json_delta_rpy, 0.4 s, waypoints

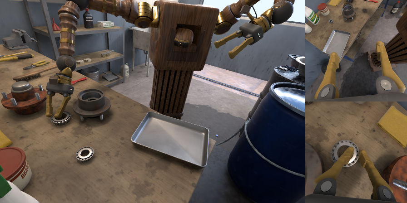R 471 -618 27, 67 -17 -72, -26 -97 -1, 15. L 436 39 302, -7 -75 -66, -100 4 7, 100. Camera 987 -359 427, -81 20 -55, 17 98 10

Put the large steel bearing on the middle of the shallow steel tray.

{"right": {"position": {"x": 14.2, "y": 7.0, "z": 61.3}, "rotation": {"roll": -0.2, "pitch": 0.3, "yaw": 0.0}, "grip": 0.00}, "left": {"position": {"x": 0.0, "y": 0.2, "z": 0.1}, "rotation": {"roll": 0.0, "pitch": -0.1, "yaw": 0.1}}}
